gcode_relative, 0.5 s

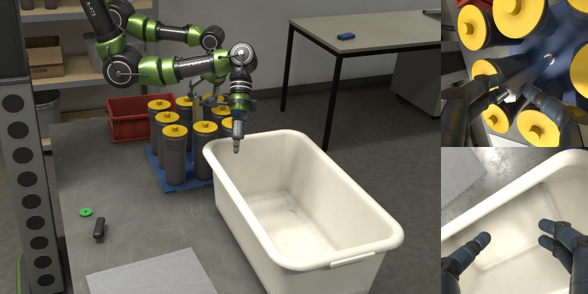R 478 -481 333, -1 1 -100, 43 90 0, 61, tips 0 -39 145, 12 39 147, -12 38 146. L 493 -65 277, -47 16 -87, 83 -28 -49, 23, tips 0 19 144, 12 -21 146, -12 -22 147. Base. Camera -24 -1627 1038, 32 80 -50, 94 -35 4

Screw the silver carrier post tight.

T1 G91 G1 X0.0 Y0.0 Z0.0 A0.0 B0.0 C0.0 S61.3
T2 G91 G1 X-0.4 Y3.8 Z0.4 A-0.1 B0.1 C44.1 S44.3
T2 M100 (thumb) 0.0 9.8 1.1
T2 M100 (index) 0.0 -10.3 0.3
T2 M100 (middle) 0.0 -8.1 0.4
